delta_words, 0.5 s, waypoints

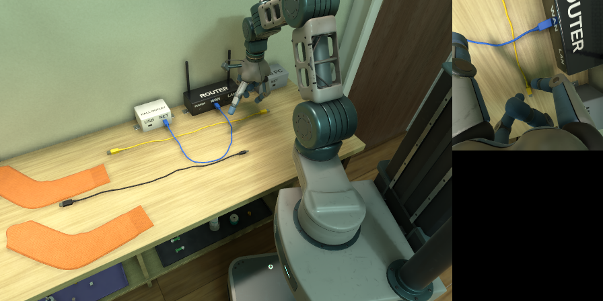R 110 713 944, 3 100 4, 60 -5 80, 84, tips 0 -126 136, 22 0 157, 0 -23 98, -22 0 157. Base. Camera 1551, 2 73 69, 100 -2 0

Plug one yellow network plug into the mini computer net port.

R right 43 down 40 away 10 tipnear 1 cw 28 tipleft 2 close 1i500500500m500500500r499500500 B500500500
